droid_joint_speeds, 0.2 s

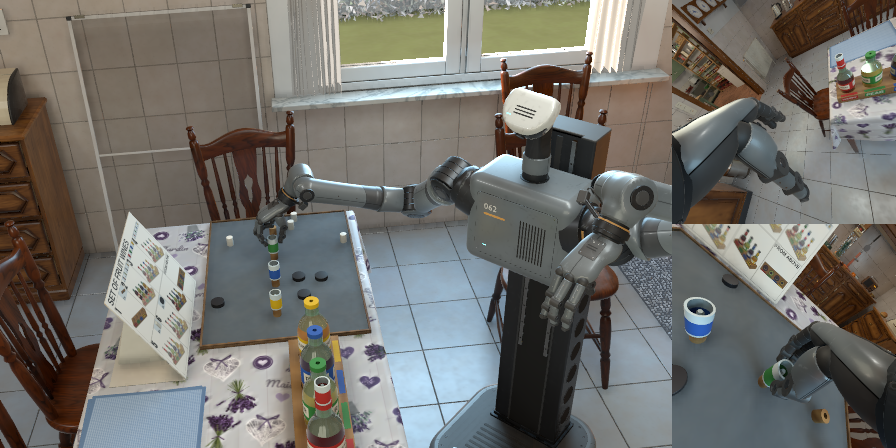R joints -29 40 51 102 46 -71 6, 262 -735 77, -1 0 -100, 75 -66 0, 27, tips 17 24 124, 25 68 125, 6 67 125, -13 40 66. L joints 57 114 -16 123 114 -78 32, 461 298 459, 1 -1 -100, -99 17 -1, 96, tips 17 13 122, 29 -106 123, 6 -107 125, -18 -107 121. Torso joints 587. Base. Camera 1533 725 1321, -62 -58 -53, -66 75 -4

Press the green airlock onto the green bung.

[0.00, 0.00, 0.00, -0.01, 0.00, 0.00, 0.00, 0.88, 0.000, -0.027, 0.001, 0.001, 0.017, 0.001, 0.000, 0.015, 0.000, 0.000, 0.000, 0.000, 0.00, -0.02, 0.01, 0.00, -0.01, -0.01, 0.01, 0.00, 0.000, 0.000, 0.000, 0.000, 0.000, 0.000, 0.000, 0.000, 0.000, 0.000, 0.000, 0.000, 0.000, 0.000, 0.000, 0.00]
